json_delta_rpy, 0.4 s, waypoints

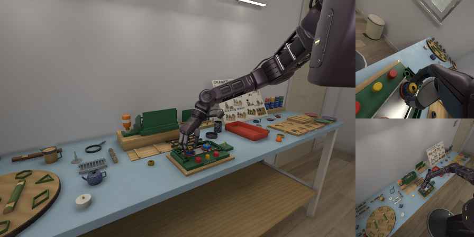R 436 -217 53, 0 -1 -100, 37 93 -1, 30, tips 13 18 104, 20 60 105, 5 61 105, -8 34 55, -18 32 50. Base. Camera 144 316 355, 52 -80 -29, -84 -55 -1

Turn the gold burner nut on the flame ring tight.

{"arm": {"position": {"x": 1.2, "y": 2.4, "z": 1.5}, "rotation": {"roll": 0.8, "pitch": -0.4, "yaw": 39.2}, "grip": 0.23, "thumb": {"thumb_x": 0.1, "thumb_y": 6.5, "thumb_z": 0.0}, "index": {"index_x": -0.9, "index_y": -3.0, "index_z": 0.1}, "middle": {"middle_x": 0.0, "middle_y": -8.3, "middle_z": 0.1}, "little": {"little_x": 0.5, "little_y": -0.2, "little_z": -0.5}}}
